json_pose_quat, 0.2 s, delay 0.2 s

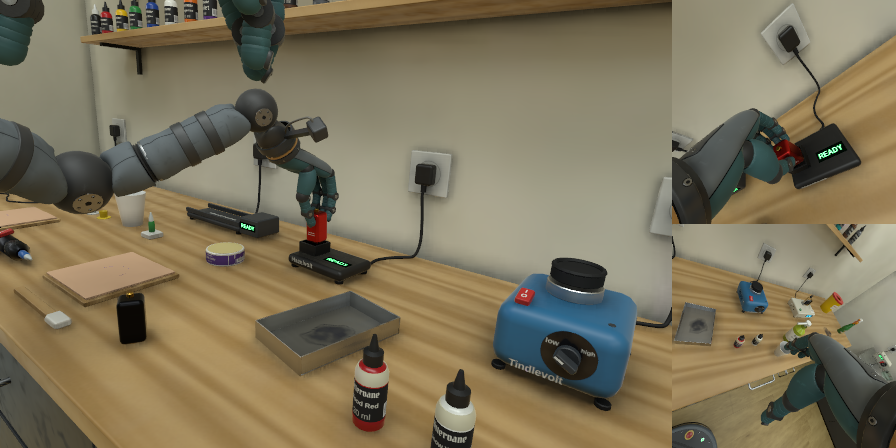R 378 46 310, 0 0 -100, 100 0 0, 96, tips 15 -12 123, 21 106 124, 4 106 125, -13 107 122, -28 104 102. L 518 542 94, 10 5 -99, -70 -70 -11, 24, tips 15 -30 123, 20 -69 125, 4 -69 125, -12 -63 122, -28 -64 109. Camera 448 -190 286, 14 95 -27, 99 -13 5
{"right": {"position": [0.378, 0.046, 0.310], "rotation": [0.001, 0.707, 0.707, -0.001], "gripper": 0.096, "thumb": [0.015, -0.012, 0.123], "index": [0.021, 0.106, 0.124], "middle": [0.004, 0.106, 0.125], "ring": [-0.013, 0.107, 0.122], "little": [-0.028, 0.104, 0.102]}, "left": {"position": [0.518, 0.542, 0.094], "rotation": [0.045, -0.922, 0.383, -0.036], "gripper": 0.024, "thumb": [0.015, -0.030, 0.123], "index": [0.020, -0.069, 0.125], "middle": [0.004, -0.069, 0.125], "ring": [-0.012, -0.063, 0.122], "little": [-0.028, -0.064, 0.109]}}

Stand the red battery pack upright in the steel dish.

{"right": {"position": [0.381, 0.045, 0.309], "rotation": [-0.001, 0.707, 0.707, -0.002]}, "left": {"position": [0.530, 0.545, 0.096], "rotation": [-0.015, -0.923, 0.384, 0.020], "gripper": 0.009, "thumb": [0.018, -0.063, 0.109], "index": [0.020, -0.046, 0.117], "middle": [0.004, -0.057, 0.121], "ring": [-0.012, -0.064, 0.122]}}
